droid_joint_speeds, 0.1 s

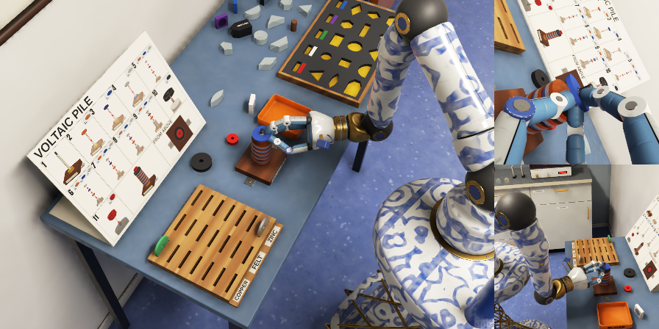R joints 18 56 4 129 -63 -84 55, 530 112 118, 67 74 -8, 67 -56 49, 2, tips 0 -9 145, 10 5 146, -7 2 144. Torso joints 570. Base. Camera -32 725 1171, 42 -40 -82, -69 -72 0

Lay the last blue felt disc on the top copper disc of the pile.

[0.02, 0.00, -0.01, 0.02, -0.02, -0.02, -0.01, 1.00, 0.000, -0.031, 0.010, 0.051, 0.020, 0.021, -0.040, 0.010, 0.020, 0.000, 0.000, 0.000, 0.00]
